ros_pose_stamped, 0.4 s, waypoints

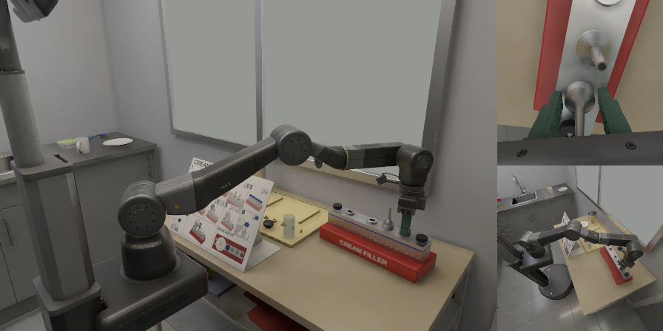R 695 -443 132, 0 0 -100, 97 26 0, 39. Base. Camera -298 -807 665, 65 70 -32, 73 -69 -2
pose: {position: {x: 0.6953, y: -0.4425, z: 0.1323}, orientation: {x: 0.609, y: 0.793, z: 0.002, w: 0.000}}
gripper: {position: 0.0390}
base: {forward: 0.0000, left: 0.0000, turn_left: 0.000}

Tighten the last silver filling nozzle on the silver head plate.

pose: {position: {x: 0.6949, y: -0.4425, z: 0.1320}, orientation: {x: 0.596, y: 0.803, z: -0.001, w: 0.001}}
gripper: {position: 0.0000}
